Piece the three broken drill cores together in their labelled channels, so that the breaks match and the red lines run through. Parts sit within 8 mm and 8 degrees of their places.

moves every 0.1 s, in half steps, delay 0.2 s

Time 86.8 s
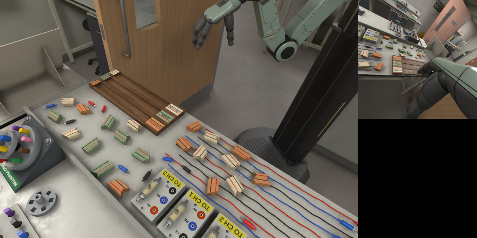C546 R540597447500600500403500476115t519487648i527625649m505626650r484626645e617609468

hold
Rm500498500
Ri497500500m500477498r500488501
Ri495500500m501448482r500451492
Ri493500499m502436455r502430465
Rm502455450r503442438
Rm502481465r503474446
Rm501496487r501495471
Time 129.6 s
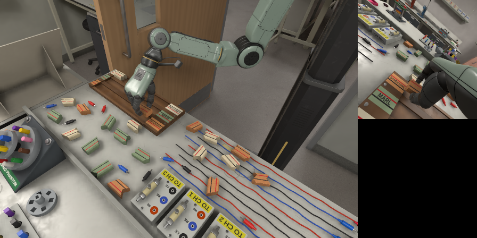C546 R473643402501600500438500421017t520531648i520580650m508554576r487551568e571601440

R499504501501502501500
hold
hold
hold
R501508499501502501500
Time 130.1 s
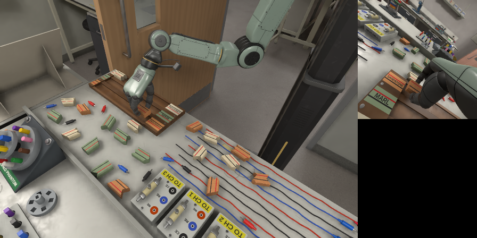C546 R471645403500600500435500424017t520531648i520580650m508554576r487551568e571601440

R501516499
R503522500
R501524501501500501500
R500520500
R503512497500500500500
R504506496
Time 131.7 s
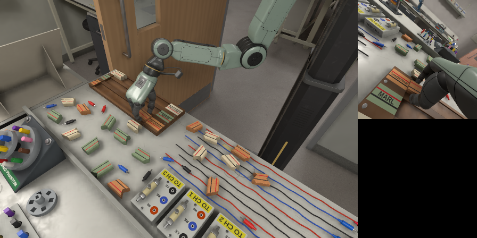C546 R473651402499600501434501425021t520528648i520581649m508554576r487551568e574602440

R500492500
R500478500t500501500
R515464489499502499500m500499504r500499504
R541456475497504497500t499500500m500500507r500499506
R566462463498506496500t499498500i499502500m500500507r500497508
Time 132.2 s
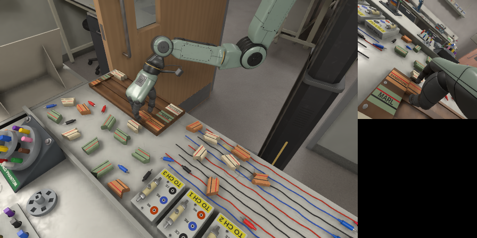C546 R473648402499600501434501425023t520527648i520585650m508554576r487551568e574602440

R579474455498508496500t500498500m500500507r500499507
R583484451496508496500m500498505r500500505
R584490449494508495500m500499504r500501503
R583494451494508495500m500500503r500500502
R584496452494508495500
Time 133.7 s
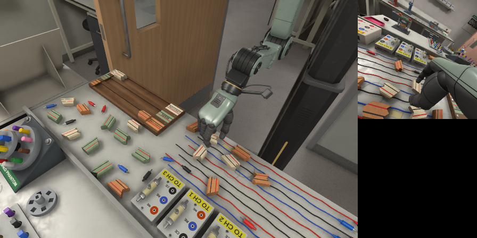C546 R539640362508599488418500443025t520526648i519587650m508552589r487548580e606602458

R534516480497504497500
R515512492
R503506497499500499500
hold
R500500500
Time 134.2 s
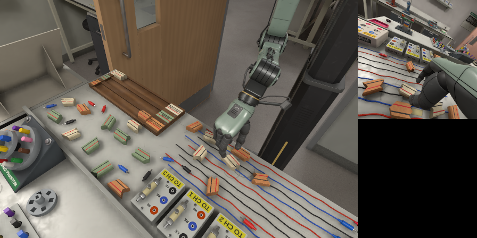C546 R550644356509599486416500446025t520526648i519587650m508552589r487548580e603602462

hold
Ri500498500
R503512497t500501500i500497499
R505528491t500505500i501493499m500500499r500500499
R508536488t500501500i500499500m500500501r500500501
R508538488t500502500i500498500m499500500r499500500
R505530491t500499500i500501500m500500501r500500501
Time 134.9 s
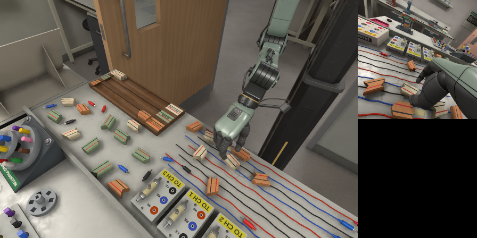C546 R550647355510598486416500445022t520527648i520584650m508552589r487548579e602602462

R504520493t500503500i500497500
R503510497t499504500i500496500
hold
Rt500502500i500498500r500500499
Rt501508498i501492498m500500498r500500497
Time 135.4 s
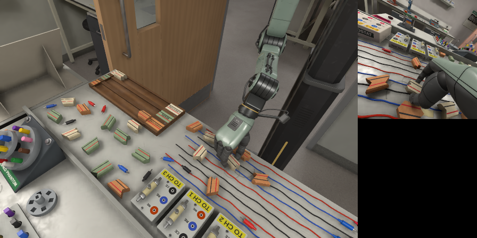C546 R552654353509598486416500445018t520530648i520582650m508552589r487548580e601602461

Rt502514497i502486497m500499496r500500496
R500488500t502515496i502485496r500500496
R499472501t502516496i503484496m500500496r500500496
R488458513500510500500m500500496r500500497
R473452530500522500500i502484496m500500496r500500497
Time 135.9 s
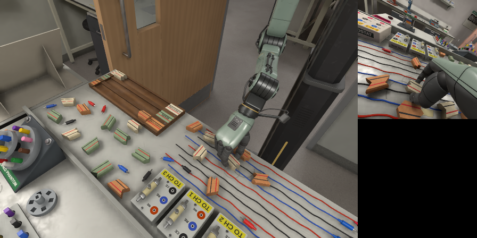C546 R552653353509598486416500446016t520531648i520580650m508551586r487548576e601602461

R461458540500530500500m500500496r500501497
R454472547500536500500
R450482552500538500500m500500496r500501497
R450486552501538501500
R451488550501540501500m500501498r500501497
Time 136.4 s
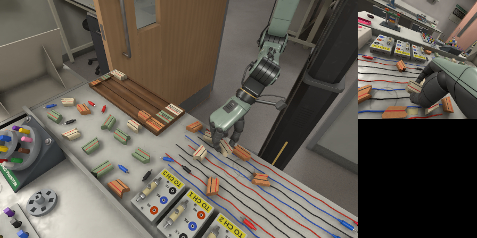C546 R544643361506598483406500465015t520532648i520580650m508552580r487549571e603602462

R451490550501540501500
R450492552501538501500m500502499r500502499
R450492552500538500500
R450494552500540500500
R450494552503540500500
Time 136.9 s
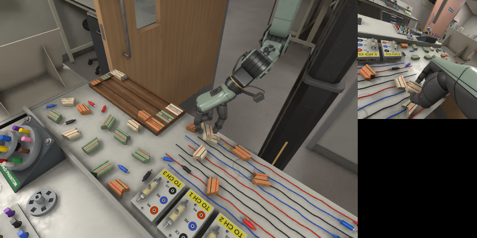C546 R530640375500598482400500500016t520532648i520580650m508553577r487551568e606602461

R449494551503538500500
R450496549501538501500
R451496550501540501500
R450496552501540501500
R449496551501540501500
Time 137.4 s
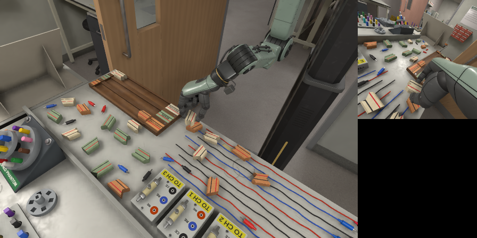C546 R516638390494598483407501536016t520532648i520580650m508554576r487552568e605603455

R450498549503538500500
R449498551503538500500
R450500552503540500500
R450500552501540501500
R450498549501538501500
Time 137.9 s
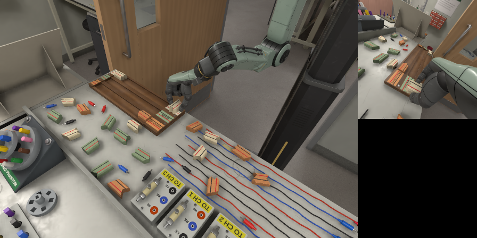C546 R503637404489598486426501567016t520532648i520580650m508554576r487552568e599604447

R450498549501538501500
R449500551503540500500
R449500551503540500500
R450500549500538500500
R451500550500538500500
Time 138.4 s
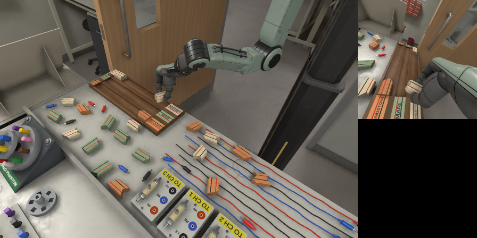C546 R489637418485598492456501590016t520532648i520580650m508554576r487552568e587604439

R451500550501538501500
R450502549501538501500
R450502549503538500500
R449502551501538499500
R451502550500538500500
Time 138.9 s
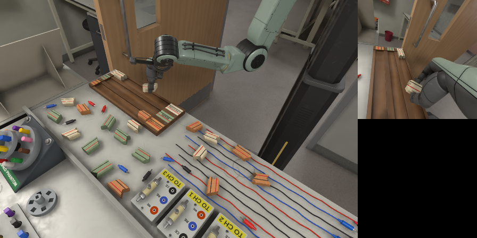C546 R475638432483598498491501600016t520532648i520580650m508554576r487552568e570601434

R451504550501538501500
R450504549501538501500
R450504549500538500500
R450506549500538500500
R451510548500536500500
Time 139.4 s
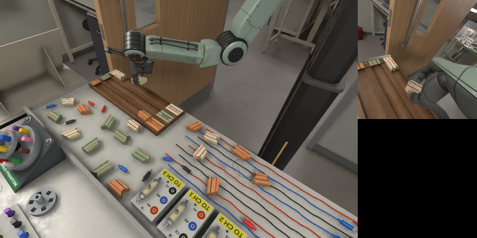C546 R461639447483598505528500596016t520532648i520580650m508554576r487552568e550593433

R455510543500532500500
R461510540500530500500
R468514533500526500500
R476514524501518501500
R488510513500508500500
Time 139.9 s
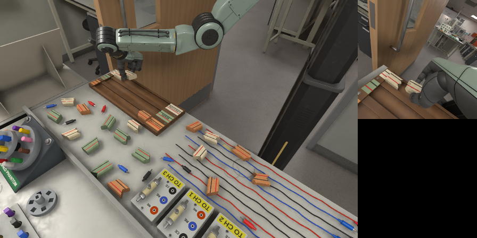C546 R449642460486599510558500581016t520532648i520580650m508554576r487552568e527578436

R497506506499502501500
hold
R501500499500500500500
hold
hold
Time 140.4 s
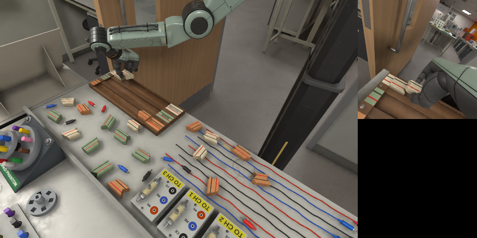C546 R445645463487598511565500576016t520532648i520580650m508554576r487552568e520572437

R501510499501500499500
R501518499503500497500
R501522499
R499522499
R500518500
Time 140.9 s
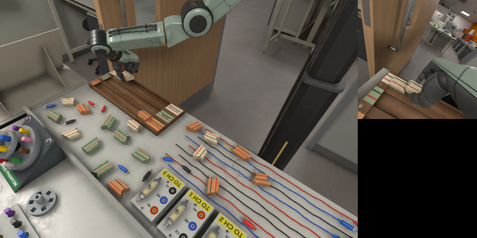C546 R446647463488599512565498576016t520532648i520580650m508554576r487552568e518570437

R497510503
R497506503
R496502504t502512498i502488497
R497502503t501504499i501496499
Rt500499500i500501500
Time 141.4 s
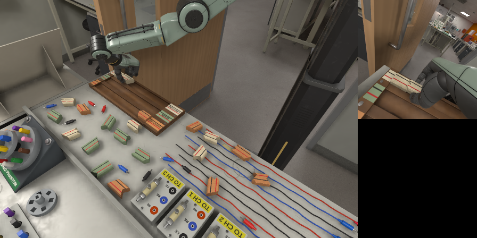C546 R445651463488599512565498576016t520532648i520580650m508554576r487552568e515566437

hold
R499502501t500499500
Rt500498500i500500499
Rt500496500i499502500
Rt501495500
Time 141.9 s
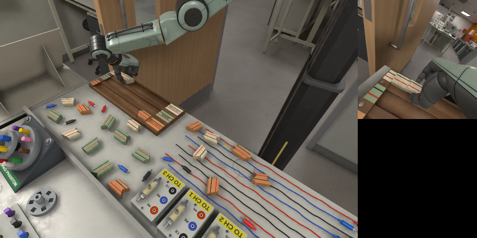C546 R445651464488599512565498576018t519531648i520583650m508554576r487552568e514565437

R500502500
R500500500t501496501
R500486500t500496501
R501472496
R506466476501494501500t500501500m500499505r500498505
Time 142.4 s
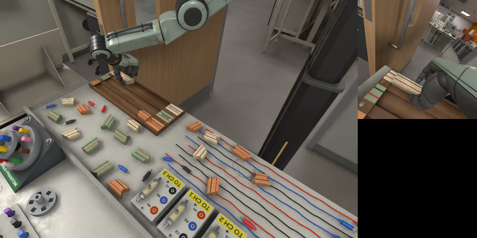C546 R444651464488599512565499576023t520527648i520585650m508554576r487552568e514565437

R511466456501486501500i500501500m500500507r500497508
R514466440501482501500t500499500i500503500m500500507r500497508
R515472419503476503500t500496500i500505500m499500507r500499506
R518482403503470503500m499498505r500500504
R519488396502468504500m500499504
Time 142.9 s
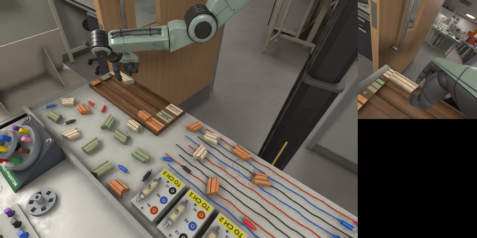C546 R446642455486598512558499581025t520526649i520586650m508553583r487549575e524575433

R521490394502466504500
R519492396502466504500m500501502r500500501
R519494396500468503500
R519494396499468504500
R519496396499468504500
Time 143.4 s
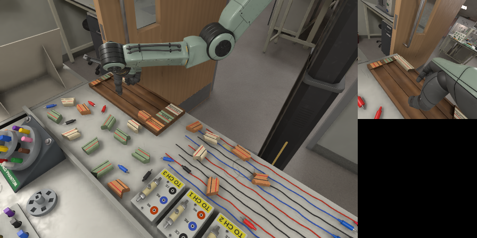C546 R451639427479597508531498595030t520522649i520590650m508552589r487549579e537584422

R519498396499468504500
R519500399499468504500
R519500399499466504500
R518500397499466504500
R518500397499468504500
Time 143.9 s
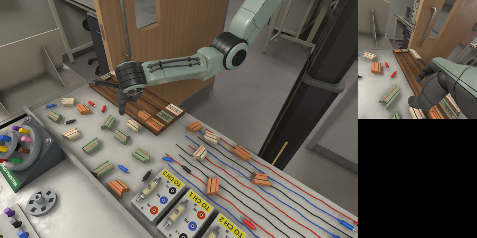C546 R456638398474597501501499600031t520522649i520590650m508553590r487549580e547587413

R518502397497468503500
R518504394497468503500
R518506397497466503500
R519506399496466504500
R519508399494468503500
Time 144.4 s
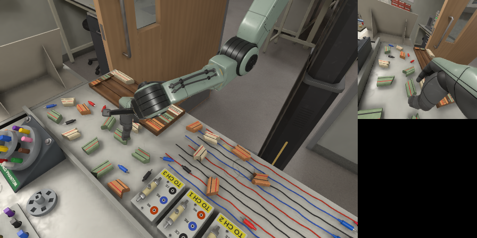C546 R460638368472596492470499595031t520522649i520590650m508553590r487549580e552586404

R517512402494468503500
R514516407497470503500
R512518424497476503500
R507518447496482502500
R504516474
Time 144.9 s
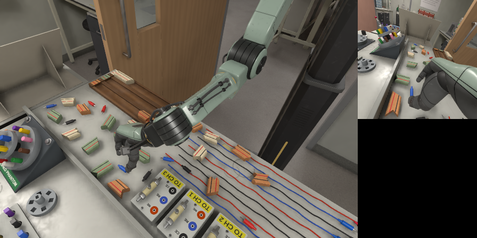C546 R465641340473595482443499582031t520522649i520590650m508553590r487549580e556583395

R501508493
hold
hold
R493516496500498500500
R487534491
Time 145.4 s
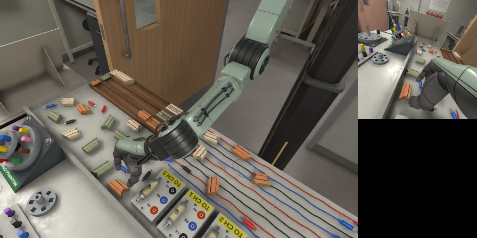C546 R466644332474594478436500577031t520522649i520590650m508553590r487549580e556581392

R484540488
R485538487t500502500i500498500
R490526491t500505500i500494500
R496514496
Rt499504500i500494500
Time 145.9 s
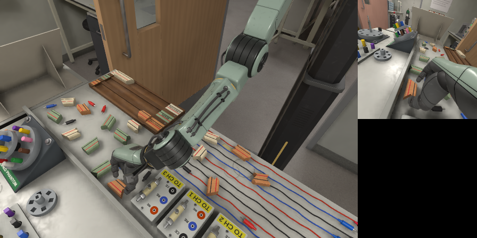C546 R463652330474594478436500576030t520522649i520590650m508553590r487549580e551576387

Rt499504500i500494500
Rt500501500i500496499
Rt501508499i501491498m500500498r500500498
Rt502514497i502486496m500500496r500500496
R500486503t502517496i502485496
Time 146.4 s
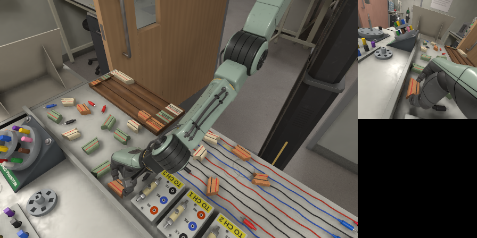C546 R463654329474594478436500576023t519526649i520584650m508553590r487549580e550573385

R503470506500502500500t502518496i503484496m500500496r500500496
R514464521500508500500i502484496m500500496r500500497
R527462536500512500500t501516496m500500496r500500497
R536466546500516500500m500500496r500501497
R548472560500520500500
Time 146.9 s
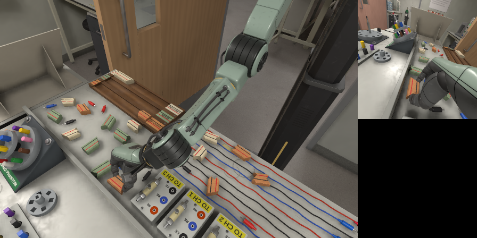C546 R464649331473594479438500578021t520528648i520583650m508553584r487549574e552577388

R559482575500524500500m500500496r500501497
R565492583500528500500
R565498583503530500500t502516497m500501497r500501497
R563508582503528500500
R560518579501528499500
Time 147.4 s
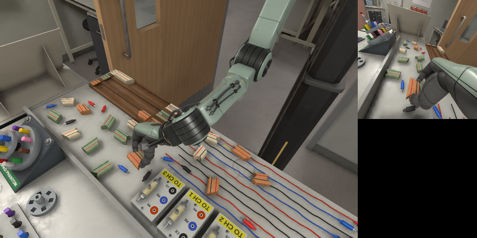C546 R477642349469594483454501589021t519528648i520583650m508553578r487550570e564590402

R553530573501524499500
R542538557500520500500
R524542533500512500500
R509538511
R503526503501502499500
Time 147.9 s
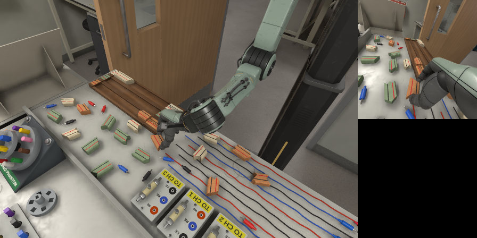C546 R493648369467594491476501597021t519528648i520582650m508554576r487551568e574598415

R500512500t502512498i502489498r500501500
Rt500503500i500497500r500501500
Rt500499500i500501500r500499500
Rr500499500
Rt500499500
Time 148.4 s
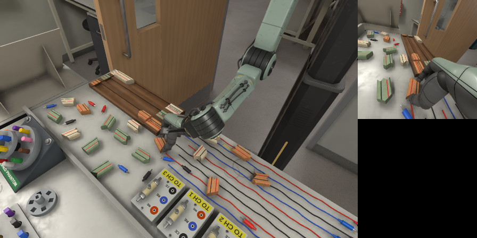C546 R494654371467594492478500598022t520527649i520583650m508554576r487552568e574598415

Ri500501500
Rt500497500i500503500
Rt500496500i500504500
Rm500500501r500500501
Rt500499500i500502500m500499506r500499506
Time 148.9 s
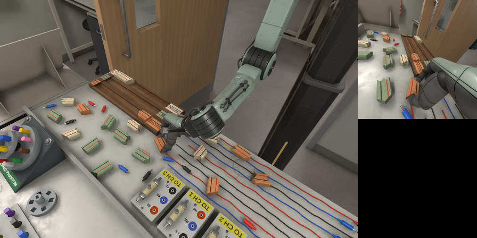C546 R494654371467594492478500598026t519525649i520586650m508554576r487551568e574598415

Rm500500507r500498507
Ri500501500m500500507r500498508
Rm500500507r500499506
Rm500499506
Rr500500502
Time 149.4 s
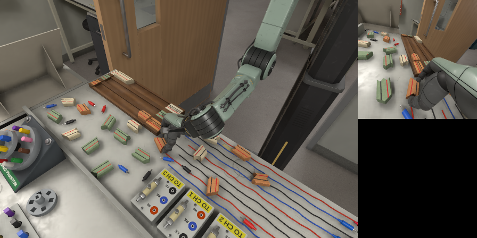C546 R494654371467594492478500598030t519522649i520589650m508553583r487548575e574598415

R500496500
R500482500r500500501
R500468500501498499500
R496460502504492487500
R490458502507484477500t500502500i500498500
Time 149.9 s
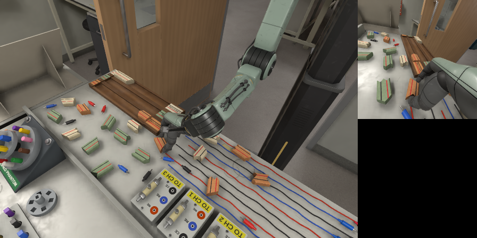C546 R494652371467594492478500598030t519522649i520590650m508552589r487548579e574598415

R485468502509480473500t500503500
R482484502510480471500t501509499i501492499m500500498r500500498
R485496502511480470500t500501500i500499500m500500501r500501500
R489500501513476474500t500506499i500494499m500500499r500500499
R494502500508456485500t499497500i499502500m500500501r500500501
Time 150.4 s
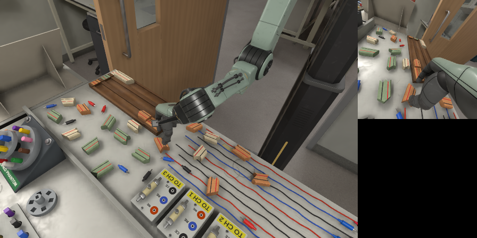C546 R492644371487599495464500593024t520526649i520587650m508552589r487548579e569596413

R499500501503436497500t500497500
R503500503499424501500
R501500501499418501500
R501500501499418501500
R500500500499424501500
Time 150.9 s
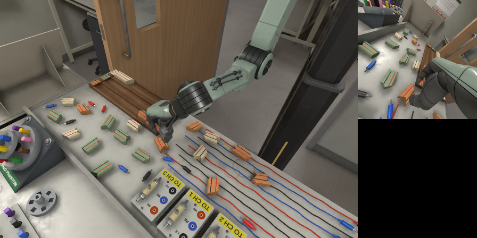C546 R491644372501600500425500566025t519526648i520586649m508552589r487548580e572598418

R500500500499428501500
R501500499499432501500
R501500501496434502500
R501500501496440502500
R500498500499452501500
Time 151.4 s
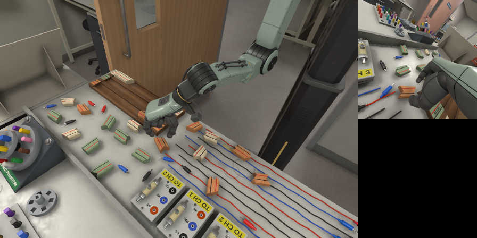C546 R491644372501600501400501500025t520525648i520586649m508552589r487548580e583603433

R500500500499464501500
R500500500497480500500
R500500500499492499500
hold
hold
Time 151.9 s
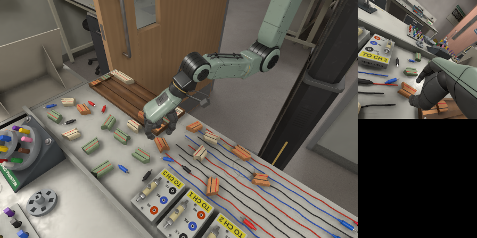C546 R491644372500600500408500461025t520525648i520586649m508552589r487548580e586603437

R501516496500498500500
R502532491500496500500
R502538491
R504538493t500501500
R504528496t500505500i500497500
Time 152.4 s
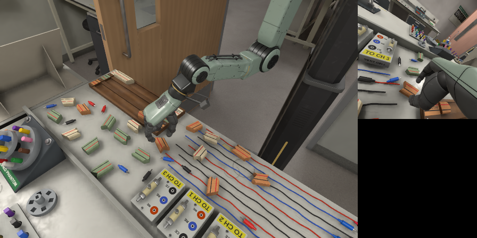C546 R491648371500600500409500458025t520525648i520586649m508552589r487548580e586603437

R503516497
Ri500497500
R500502500t500503500i500497500
Rt500503500i501497500
Ri501497500
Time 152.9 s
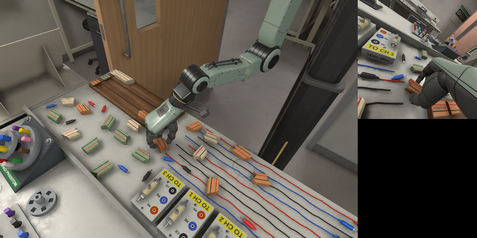C546 R492654370500600500409500458019t520530648i520584650m508552589r487548580e586603437

Ri500498500
Rt500508498i500492498m500500498r500500497
Rt501514497i501486497m500500496r500500496
Rt501515496i502485496
Rt501515496i502485496m500500496r500500497
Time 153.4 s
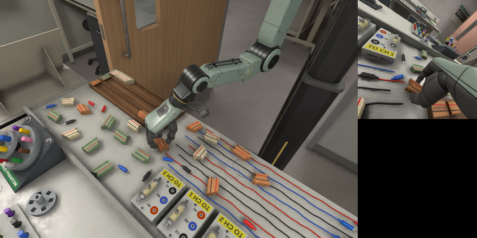C546 R492654370500600500409500458016t520532648i520582650m508552588r487549578e586603437

Rt501516496m500500496r500500497
Rm500500496r500500497
R500496500m500500496r500501497
R499484501m500500496r500501497
R495470506500498500500
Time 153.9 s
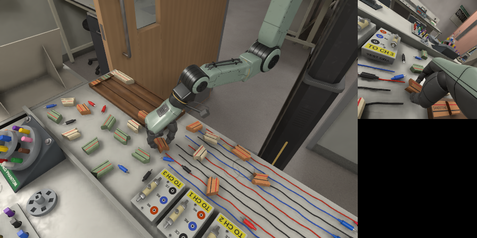C546 R492654370500600500409500458015t519532648i520581649m508552581r487549573e586603437

R480456528500490500500t502515496m500501497r500501497
R463450553500484500500
R448458572500480500500
R442472582500476500500m500501499r499502499
R438484586500474500500
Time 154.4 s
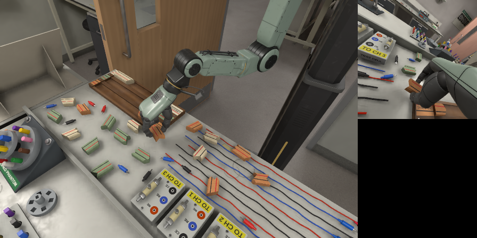C546 R486644378500600500413500450016t520532648i520581649m508553577r487550569e585603437

R438492586503474500500
R442498585503476500500
R443502581501478501500
R452510567500480500500
R464514551500484500500
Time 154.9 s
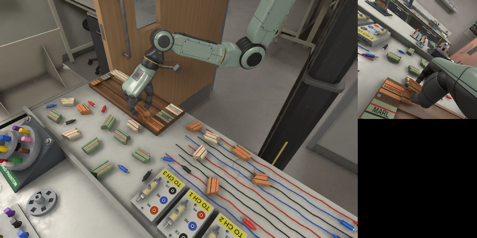C546 R469641401500600500427500431016t520532648i520581649m508554576r486552568e572601439

R480512528
R493508510503498500500
hold
hold
hold
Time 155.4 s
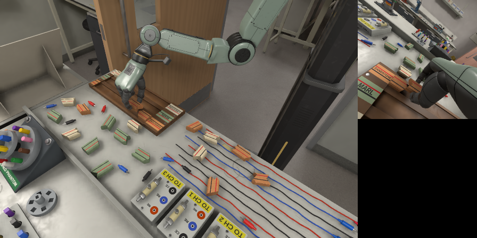C546 R462644411500600500435500424016t520532648i520581649m508554576r486552568e563599442

R500502500
R501506501499500501500
R503512503500500503500
R501520501500502503500
R500524500
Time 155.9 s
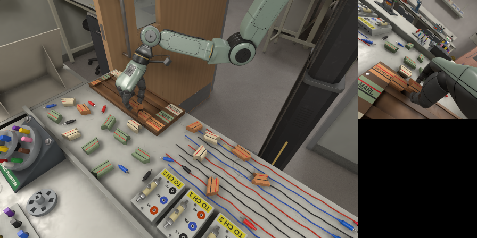C546 R463645411500600500435500424016t520532648i520581649m508554576r486552568e564599442

R501522499
R501516499
R504508498
R506504497
R504502496t501508499i501492499
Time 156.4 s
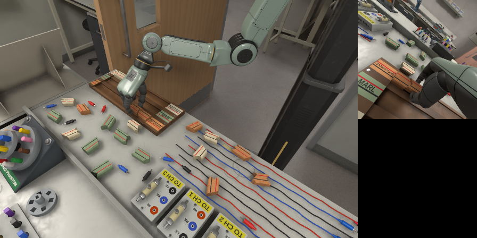C546 R463651411499600500434499425016t520532648i520581649m508554576r486552568e565600442

R503502497t501500500i500499500
Rt500499500i500501500
hold
R503502500t501499500
Rt501499500i500501500
Rt501498500
